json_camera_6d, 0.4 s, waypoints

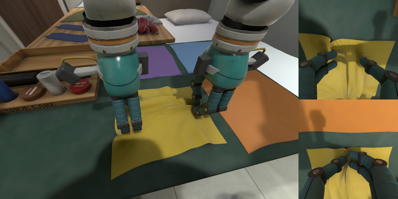R 126 14 285, 0 66 75, 21 73 -65, 1, tips 0 -10 146, 12 8 146, -12 8 146. L -44 28 256, -1 67 75, -21 -73 65, 46, tips 0 32 145, 12 -31 147, -12 -31 147. Base. Head -12 48. Camera 1041, 0 -67 -74
{"right": {"position": [0.126, 0.014, 0.285], "rotation": [0.978, -0.155, 0.137, 0.207, 0.732, -0.649], "gripper": 0.001, "thumb": [0.000, -0.010, 0.146], "index": [0.012, 0.008, 0.146], "middle": [-0.012, 0.008, 0.146]}, "left": {"position": [-0.044, 0.028, 0.256], "rotation": [-0.978, 0.151, -0.144, -0.209, -0.730, 0.651], "gripper": 0.046, "thumb": [0.000, 0.032, 0.145], "index": [0.012, -0.031, 0.147], "middle": [-0.012, -0.031, 0.147]}, "base": [0.000, 0.000, 0.000], "head": [-0.209, 0.839]}

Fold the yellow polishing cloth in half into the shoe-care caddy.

{"right": {"position": [0.126, 0.015, 0.285], "rotation": [0.978, -0.155, 0.137, 0.207, 0.732, -0.649], "gripper": 0.000, "thumb": [0.000, -0.010, 0.145], "index": [0.012, 0.007, 0.146], "middle": [-0.012, 0.007, 0.146]}, "left": {"position": [-0.043, 0.035, 0.263], "rotation": [-0.978, 0.151, -0.144, -0.209, -0.729, 0.652], "gripper": 0.046, "thumb": [0.000, 0.032, 0.145], "index": [0.012, -0.031, 0.147], "middle": [-0.012, -0.031, 0.147]}, "base": [0.000, 0.000, 0.000], "head": [-0.210, 0.838]}
